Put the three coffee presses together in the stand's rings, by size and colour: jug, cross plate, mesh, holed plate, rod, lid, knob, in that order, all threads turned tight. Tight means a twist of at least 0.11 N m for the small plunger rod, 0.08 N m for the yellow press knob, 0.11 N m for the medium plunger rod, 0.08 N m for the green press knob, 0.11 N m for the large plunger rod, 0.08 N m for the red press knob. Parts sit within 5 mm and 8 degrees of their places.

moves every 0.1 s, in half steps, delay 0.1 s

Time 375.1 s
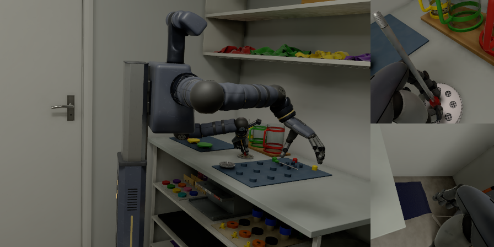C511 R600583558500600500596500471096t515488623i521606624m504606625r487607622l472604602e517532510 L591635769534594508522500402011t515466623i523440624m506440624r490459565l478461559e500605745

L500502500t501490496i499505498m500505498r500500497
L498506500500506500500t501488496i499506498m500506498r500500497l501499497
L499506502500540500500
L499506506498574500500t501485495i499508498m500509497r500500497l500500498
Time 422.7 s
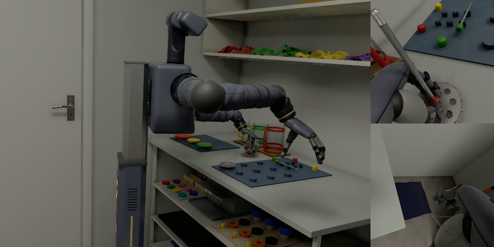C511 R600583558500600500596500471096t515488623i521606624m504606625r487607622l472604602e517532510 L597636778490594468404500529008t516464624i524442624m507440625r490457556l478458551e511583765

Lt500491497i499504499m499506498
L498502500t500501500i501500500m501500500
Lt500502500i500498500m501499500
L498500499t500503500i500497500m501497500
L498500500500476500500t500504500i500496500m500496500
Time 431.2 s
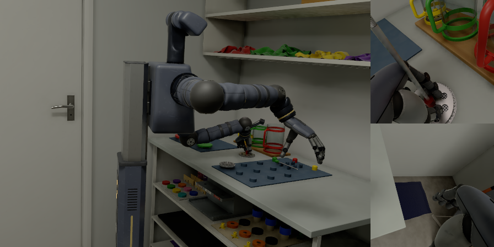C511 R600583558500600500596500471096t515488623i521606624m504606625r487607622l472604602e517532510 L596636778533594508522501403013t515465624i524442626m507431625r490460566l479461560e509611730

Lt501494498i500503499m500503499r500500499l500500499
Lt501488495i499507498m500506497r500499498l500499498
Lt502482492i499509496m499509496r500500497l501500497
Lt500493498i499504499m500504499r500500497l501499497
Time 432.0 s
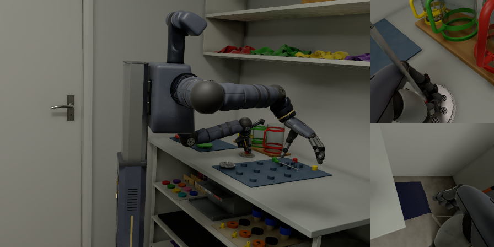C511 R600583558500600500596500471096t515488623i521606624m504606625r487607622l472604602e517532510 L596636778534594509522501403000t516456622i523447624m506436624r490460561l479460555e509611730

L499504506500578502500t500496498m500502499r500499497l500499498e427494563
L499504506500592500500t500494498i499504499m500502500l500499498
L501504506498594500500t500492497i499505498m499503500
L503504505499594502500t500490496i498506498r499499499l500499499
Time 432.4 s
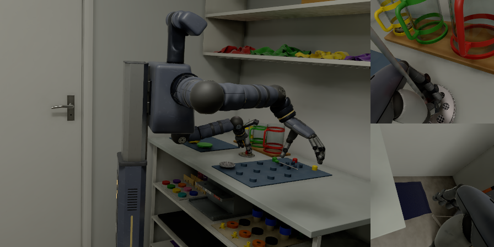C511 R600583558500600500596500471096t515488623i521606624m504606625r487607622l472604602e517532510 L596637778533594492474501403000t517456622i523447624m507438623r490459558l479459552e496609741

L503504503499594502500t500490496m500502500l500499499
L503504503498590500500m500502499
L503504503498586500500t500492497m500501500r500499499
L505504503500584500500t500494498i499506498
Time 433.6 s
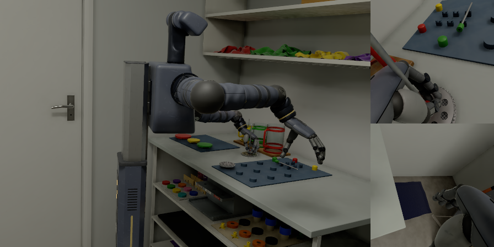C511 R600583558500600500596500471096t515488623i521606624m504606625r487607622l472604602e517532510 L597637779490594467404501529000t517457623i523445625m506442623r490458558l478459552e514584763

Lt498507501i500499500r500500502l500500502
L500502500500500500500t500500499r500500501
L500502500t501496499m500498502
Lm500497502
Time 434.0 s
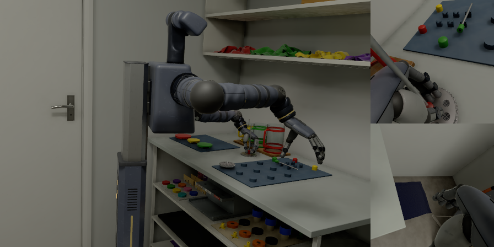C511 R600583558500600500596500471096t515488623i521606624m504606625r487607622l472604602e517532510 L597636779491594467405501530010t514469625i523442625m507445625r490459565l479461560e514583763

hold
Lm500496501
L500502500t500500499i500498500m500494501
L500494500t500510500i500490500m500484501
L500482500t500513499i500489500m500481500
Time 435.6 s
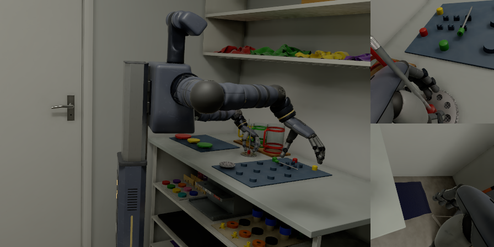C511 R600583558500600500596500471096t515488623i521606624m504606625r487607622l472604602e517532510 L597633779491594467404501529030t515476624i523431625m506430626r490459566l479461560e513583764

Lt500501500i500499500m500499500
hold
Li500499500
hold
hold
Lt500499500i500501500m500501500
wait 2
L500498500
L499498502500486500500
L497504507500450502500
L494508510501420504500
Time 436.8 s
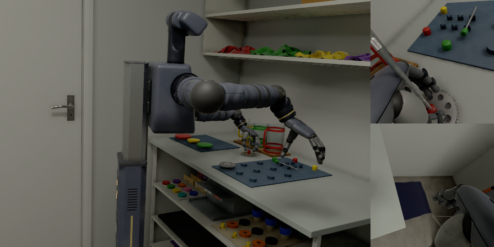C511 R600583558500600500596500471096t515488623i521606624m504606625r487607622l472604602e517532510 L597633779493594466402500521030t515476624i524431625m506430626r490459566l479461560e511584764

L492508508500410502500
L495508505500412498500e429544480
L497510503500412498500e454552462
L499508504500410500500e476552452
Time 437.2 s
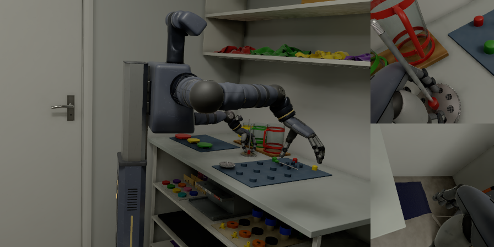C511 R600582558500600500596500471096t515488623i521606624m504606625r487607622l472604602e517532510 L597635781514594469410499457030t515476624i524431625m506430626r490459566l479461560e493592763

L498504500500408500500e500554440
L497502497500408500500
L497500497500406500500
L501500496500406502500
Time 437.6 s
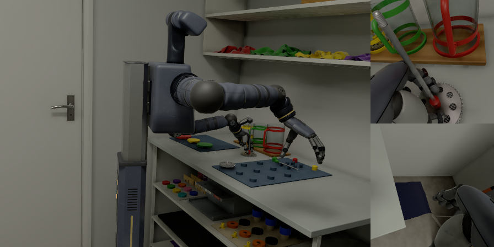C511 R600582558500600500596500471096t515488623i521606624m504606625r487607622l472604602e517532510 L596636782531594485457500410030t515476624i524431625m506431626r490459566l479461560e492603751

L503502493500406502500
L502502491500414502500
L501500494500448502500
L501500496499482502500
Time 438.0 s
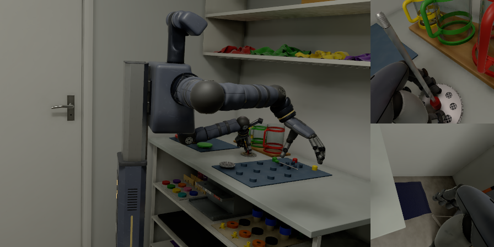C511 R600583558500600500596500471096t515488623i521606624m504606625r487607622l472604602e517532510 L597636782534594507520500402030t515476624i524431625m506431626r490459566l479461560e507609735

hold
hold
hold
hold
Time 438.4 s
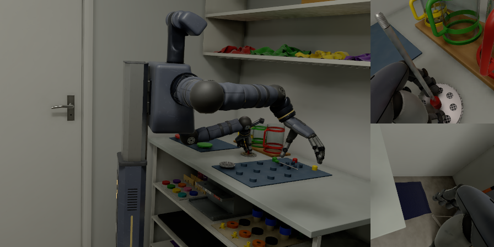C511 R600582558500600500596500471096t515488623i521606624m504606625r487607622l472604602e517532510 L597636782533594508523500403030t515476624i524431625m506431626r490459566l479461560e510609733

hold
L500502500
hold
hold
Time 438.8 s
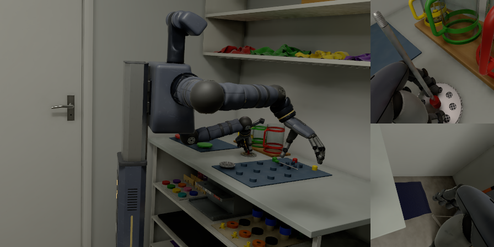C511 R600583558500600500596500471096t515488623i521606624m504606625r487607622l472604602e517532510 L597636781533594508523500403030t515476624i524431625m506431626r490459566l479461560e510609733

Li500501500m500502500
Lt500491500i500509500m500510500
Lt500497500i500502500m500502500
Lt501488497i499506498m500506497r500500498l500500498
Lt502478493i499511496m499510495r500500497l501500497
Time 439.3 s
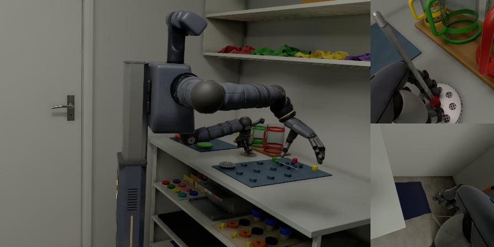C511 R600583558500600500596500471096t515488623i521606624m504606625r487607622l472604602e517532510 L597636781533594508523500403020t515471624i524436625m506436626r490459566l479461560e510609733

Lt503473490i498515496m499514495r500500497
Lt502479492r500500497l501499497
L500502500m500511496r500500497
L500506500t503479491i499511496m500512495l500500498e497498507
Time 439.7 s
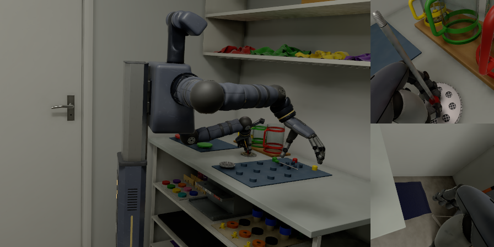C511 R600583558500600500596500471096t515488623i521606624m504606625r487607622l472604602e517532510 L597636781533594508523500403008t515463623i523441625m506440624r490459562l479460556e510609733

L500508500500524500500t503478491r500500497l500500498
L501508504500562500500l500500498
L499506506498586500500
L499506506498592500500i497509496r500499497l500499498e426474577
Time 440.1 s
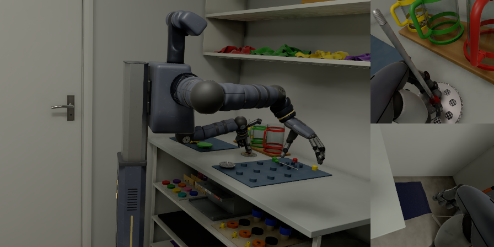C511 R600583558500600500596500471096t515488623i521606624m504606625r487607622l472604602e517532510 L597636781534594498493501400007t516463623i524442624m507440624r490460559l479460553e504609737

L501508506498594500500
L503508503498596500500
L505508503498592500500
L505508503498588500500r500499499l500499499
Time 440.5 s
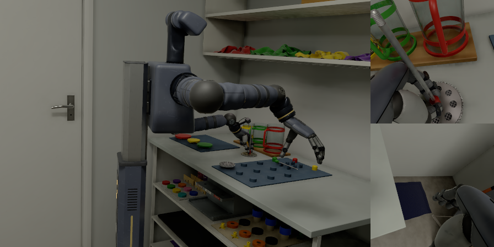C511 R600582558500600500596500471096t515488623i521606624m504606625r487607622l472604602e517532510 L597637782524594476431499428008t517463623i523441624m506440624r490459557l478459552e491601754

L503508503498586500500
L503508503498584500500t499478491r499498499
L505506503500582500500
L504506501500580498500t496478490m499510496
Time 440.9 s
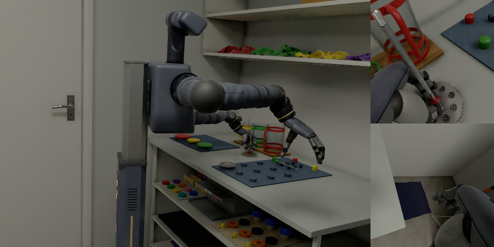C511 R600583558500600500596500471096t515488623i521606624m504606625r487607622l472604602e517532510 L597637782505594467402499483008t520464623i523441624m506441623r490457556l478458551e497590764

L506506499498576499500
L503504497498554500500
L501504496500526500500
hold
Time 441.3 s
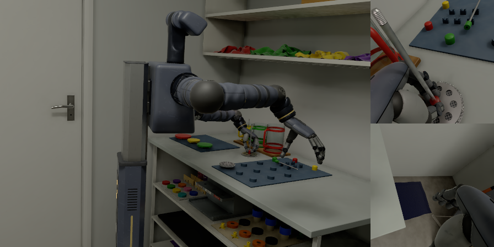C511 R600583558500600500596500471096t515488623i521606624m504606625r487607622l472604602e517532510 L598637782491594467404500528008t519464623i523442624m505441623r489457556l478458551e515582763

Lt496477490
L498506499499500502500
Lt498488496i500505499m500505498
L500504500t501500500i500501500m500501500
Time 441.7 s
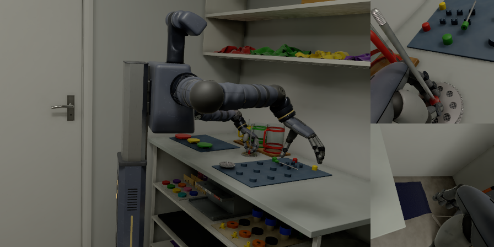C511 R600582558500600500596500471096t515488623i521606624m504606625r487607622l472604602e517532510 L598637782491594467404500529008t518464623i523441624m505441624r489457556l478458551e516581763

L500502500t501501500i500498500m500499500
L500500498t500503500i499497500m500497500
L498500500500482502500t499503500i500496500m500495500
L498500500500452502500t498508500i500493500m500492501r500501502l500501501
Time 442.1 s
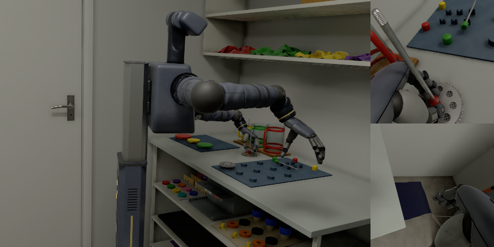C511 R600583558500600500596500471096t515488623i521606624m504606625r487607622l472604602e517532510 L598637782490594467404500527013t519467623i522439624m505439624r489457556l478458551e517581763

L496500501500430500500t497508500m501493501r501503503l501503503
L494500499502422500500t498506501i501495501m501493502r500501505l501502505
L496500499500420500500t498503501m501494502r500501503
L498500499500420498500r500499505l500500502
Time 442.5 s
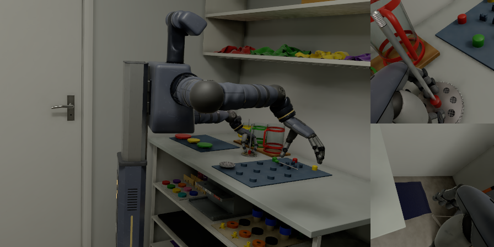C511 R600582558500600500596500471096t515488623i521606624m504606625r487607622l472604602e517532510 L597636782507594467403499476028t516475624i523432625m506431625r490459560l479461554e499588765

L497502497500422498500m501497501r500501505l500499503
L497502497500420500500r500501505
L498500499500430500500l500500503
L500500500500462500500m500501500
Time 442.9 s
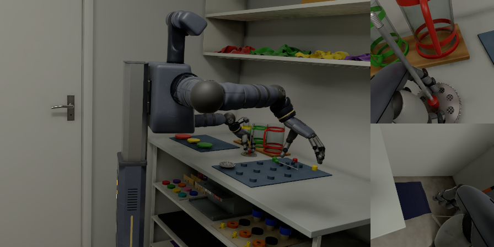C511 R600582558500600500596500471096t515488623i521606624m504606625r487607622l472604602e517532510 L597636782525594477432500427031t515475624i524431625m507428626r490460565l478460558e489594761

L502500500500488500500
L500502502m499502500l501500501
hold
Lt500495500i500505500m499506500
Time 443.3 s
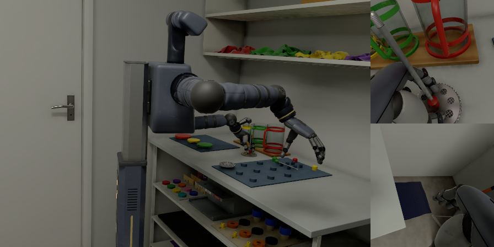C511 R600583558500600500596500471096t515488623i521606624m504606625r487607622l472604602e517532510 L598636782527594480440500420030t515475624i524431625m507430626r490460566l478461559e490598758

hold
Lt500495500i500505500m500506500
Lt500496500i500505500m500506500
Lt499496500i500505500m500506500
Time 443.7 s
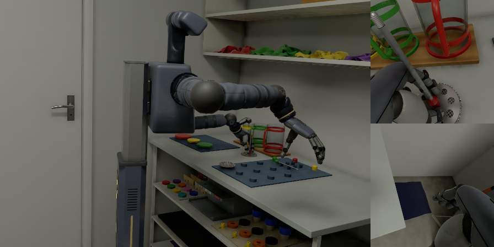C511 R600583558500600500596500471096t515488623i521606624m504606625r487607622l472604602e517532510 L598636782527594480440500420019t516470624i524436625m506436626r490460566l479460560e490598758

Lt499496500i500506500m500506500
Lt500496500i500505500m500500499
Lt500497499i500502499m500503498
Lt502483494i499507497m500510496r500500498l500500498
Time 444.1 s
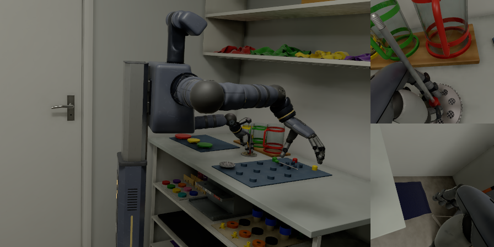C511 R600583558500600500596500471096t515488623i521606624m504606625r487607622l472604602e517532510 L598636782527594480440500420012t515467625i524443626m506439626r490460566l479460560e490597758

Lt503472488i497512494m499516493r500500497
L500502500t504467483i497515493m499519491l501500497
L498510500r500500497
L499514502498508500500t503468484r500500497l501499498
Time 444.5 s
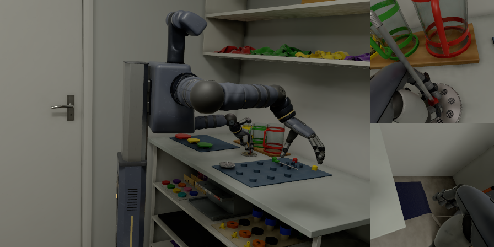C511 R600583558500600500596500471096t515488623i521606624m504606625r487607622l472604602e517532510 L597637782527594480440500420006t517464623i523446624m508440625r490460564l479460557e490598758

L500512502498532500500i497510496l500500498
L500512502499550502500t500469484i498509496r500500497l500500498
L501510504499558502500t499470485i498507497m495518492l500500498
L501504506500558500500t501478489i498511495m498506498r500499497l500499498
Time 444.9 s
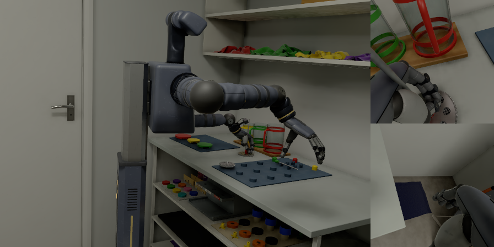C511 R600583558500600500596500471096t515488623i521606624m504606625r487607622l472604602e517532510 L598638782521594473422500438000t518456621i523448623m507451620r490460560l479460554e489594762

L503504503500558500500t501482492i498510497m498504500r500499497l500499498
L502504501500560500500t501484493i498509497m499503500l500499498
L502506501500560500500t500486494i498508497r500499498l500499498
L504506501499558502500t500489496i498507498m500501501
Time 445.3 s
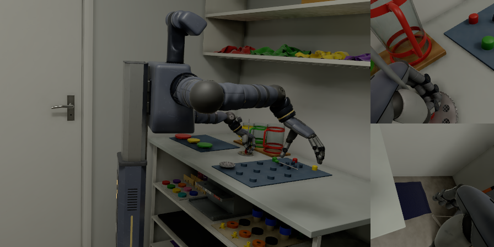C511 R600583558500600500596500471096t515488623i521606624m504606625r487607622l472604602e517532510 L598638782508594467403500477000t517456621i523447624m506452620r490459557l478459552e495588766

L504506499499558502500t499493498i499505498m500498502r500499499
L503506497500560502500t499496499i500504499m500497503r499498499
L505508497500558502500t498498499i500502499m500496503
L505508497500550502500t498503501i500499500m501494504
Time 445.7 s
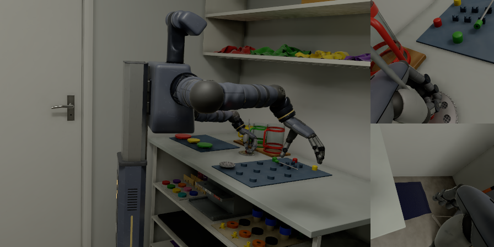C511 R600582558500600500596500471096t515488623i521606624m504606625r487607622l472604602e517532510 L598637783494594467402500520000t517457623i523448624m505453620r490458556l478458551e510583765

L503506495500530502500t498505502i500499501m501493505r500501503l501501503
Lt498502501m501494504r500502505l501502504
Lt498500500i500502500m500495504
Lt498500500i500501500
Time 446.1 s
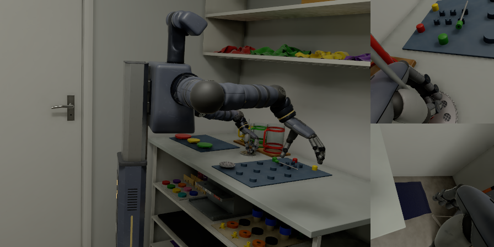C511 R600583558500600500596500471096t515488623i521606624m504606625r487607622l472604602e517532510 L598637782488594468407501537000t517459623i524446625m506452621r490459559l479460554e522577763

Lt498501500
Lt498502500m501495503r500500501l500500501
L498506499t498506501i500495500m501490504r500500502l500500502
L498502499t498513501i500487500m501484504l500500503
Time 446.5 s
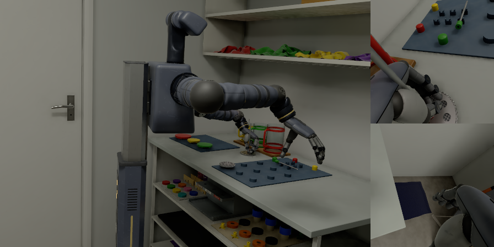C511 R600583558500600500596500471096t515488623i521606624m504606625r487607622l472604602e517532510 L598637782488594468407500537000t517460623i524447625m506452621r490459561l478460555e523577763

Lt498517501i500485500m500480504r500500502
L500500500t499515500i500486500m500480503r500500502
L500500500t500508500m500482503r500500502l500500502
L500500500m500485502r500500502
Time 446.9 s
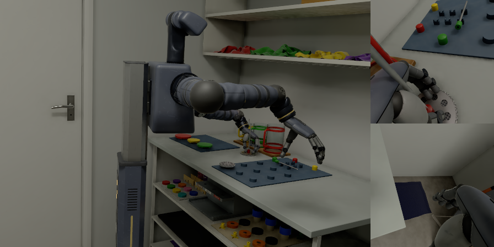C511 R600582558500600500596500471096t515488623i521606624m504606625r487607622l472604602e517532510 L598637782487594468407500537030t515477624i524431625m506434624r490459564l478460558e522577763

L500500500i500499500m500489502l501500501
L500500500r500501501l501501501
Lr500501501
Lt500499500m500497501
Lm500499501
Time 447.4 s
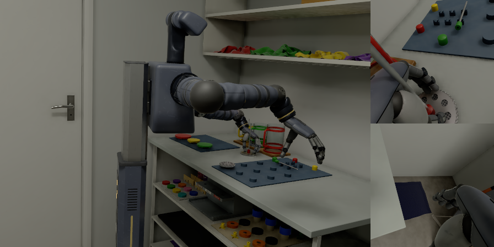C511 R600582558500600500596500471096t515488623i521606624m504606625r487607622l472604602e517532510 L598636782487594468407500537037t515478624i524429625m506424625r490460566l479461560e522577763

Lm500500501
L500502500500498500500m500501501
L497502507500490500500m500502501
L495502514500478500500
L494502518500466500500m499503500
L492502518500458500500m499503500
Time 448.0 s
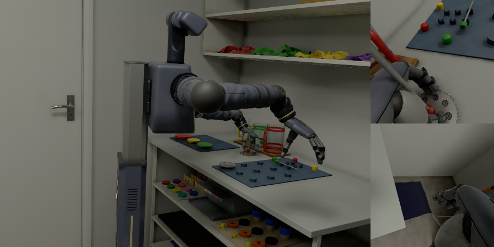C511 R600583558500600500596500471096t515488623i521606624m504606625r487607622l472604602e517532510 L598636783490594467404500530036t515477624i524429625m507425626r490460566l479461560e518579764

L492502518500452500500
L493502514500444502500m500502500
L494502510500438502500
L495502503500434500500
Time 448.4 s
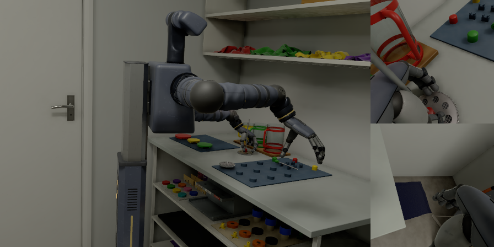C511 R600582558500600500596500471096t515488623i521606624m504606625r487607622l472604602e517532510 L597636787501594466400499494034t515478624i524429625m506428626r490460566l479461560e503584767

L496502499500430500500
L497502497500428500500m499501499
L497502495500426500500
L497502495500424500500e490544465
